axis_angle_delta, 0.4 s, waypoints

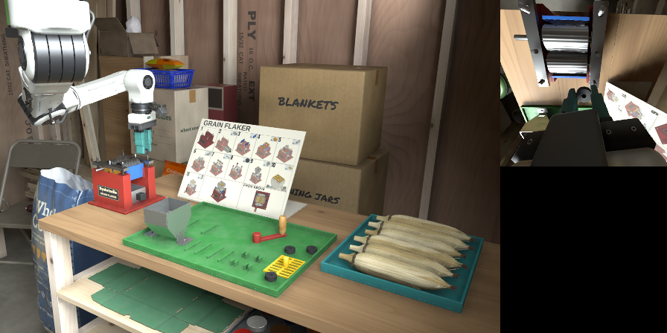R 819 262 189, 0 -1 -100, 98 20 0, 28. Base. Camera -237 -798 544, 82 50 -27, 52 -85 2

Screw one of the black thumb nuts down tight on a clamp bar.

position: 1.8 9.5 1.5; rotation: 0.01 0.01 1.00 13.3; gripper: 0.0
base: 0.0 0.0 0.0
